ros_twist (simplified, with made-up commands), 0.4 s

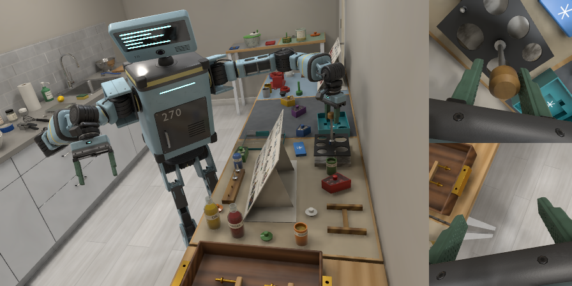R 518 -438 1200, 63 -13 -77, -19 -98 1, 90. L 492 535 1048, -4 0 -100, -100 8 4, 43. Base. Camera 1475 -412 1682, -83 33 -45, 44 88 -17

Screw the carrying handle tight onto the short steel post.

right_twist: {linear: {x: 0.000, y: 0.000, z: 0.000}, angular: {x: 0.00, y: 0.00, z: 0.00}}
right_gripper: {position: 0.090}
left_twist: {linear: {x: 0.001, y: 0.000, z: 0.001}, angular: {x: 0.09, y: 0.01, z: 2.08}}
left_gripper: {position: 0.043}
cmd_vel: {linear: {x: 0.000, y: 0.000}, angular: {z: 0.000}}
